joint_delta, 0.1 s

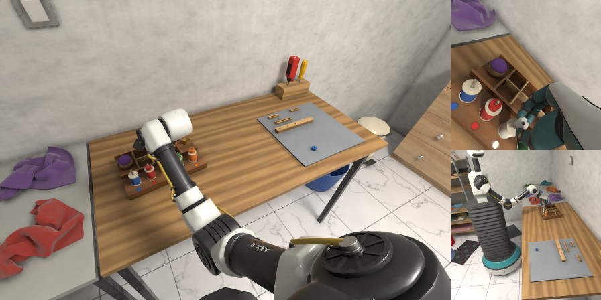R joints 36 -3 85 1 -82 -4, 618 -200 906, 1 1 -100, 100 9 1, 12, tips 14 32 124, 24 60 125, 6 59 125, -10 43 56, -22 42 50. Torso joints 348. Base. Head -37 43. Camera 76 -53 1453, 56 -44 -70, -60 -80 2

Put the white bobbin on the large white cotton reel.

R497500494500509500488t501511497i499494498m500496498r500500500l500500500 B500500500 E501500
